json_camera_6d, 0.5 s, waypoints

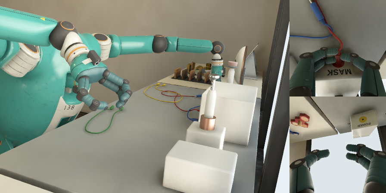R -65 22 635, 58 73 -35, 65 -15 75, 37, tips 0 -28 129, 12 27 130, -12 27 130. L 382 -21 1533, 6 96 27, 42 -27 87, 5, tips 0 14 129, 12 -7 131, -12 -10 131. Base. Camera 1189, 8 -96 -25
{"right": {"position": [-0.065, 0.022, 0.635], "rotation": [-0.497, 0.663, 0.560, 0.645, -0.149, 0.749], "gripper": 0.037, "thumb": [0.000, -0.028, 0.129], "index": [0.012, 0.027, 0.130], "middle": [-0.012, 0.027, 0.130]}, "left": {"position": [0.382, -0.021, 1.533], "rotation": [-0.907, -0.057, 0.418, 0.417, -0.268, 0.869], "gripper": 0.005, "thumb": [0.000, 0.014, 0.129], "index": [0.012, -0.007, 0.131], "middle": [-0.012, -0.010, 0.131]}, "base": [0.000, 0.000, 0.000]}

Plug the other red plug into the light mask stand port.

{"right": {"position": [-0.065, 0.022, 0.635], "rotation": [-0.497, 0.663, 0.560, 0.645, -0.149, 0.749], "gripper": 0.037, "thumb": [0.000, -0.027, 0.129], "index": [0.012, 0.026, 0.130], "middle": [-0.012, 0.026, 0.130]}, "left": {"position": [0.382, -0.020, 1.532], "rotation": [-0.906, -0.059, 0.418, 0.418, -0.267, 0.868], "gripper": 0.039, "thumb": [0.000, 0.028, 0.130], "index": [0.012, -0.027, 0.130], "middle": [-0.012, -0.027, 0.130]}, "base": [0.000, 0.000, 0.000]}
